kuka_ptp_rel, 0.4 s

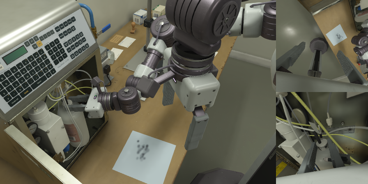R joints 72 37 -109 83 29 -68 -91, 755 -302 228, 91 -38 -19, -39 -92 -2, 33. L joints 137 4 -118 79 -78 50 159, 513 42 465, 0 0 -100, 0 -100 0, 104. Torso joints 806. Camera 673 290 817, -21 -69 -70, -96 28 1

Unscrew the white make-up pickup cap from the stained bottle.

R: PTP_REL {A1 0.89, A2 -0.20, A3 1.43, A4 1.58, A5 -0.87, A6 -3.85, A7 -0.34}
R: GRIP(0.2)
L: PTP_REL {A1 0.28, A2 0.64, A3 0.57, A4 1.03, A5 -0.06, A6 -0.35, A7 0.54}
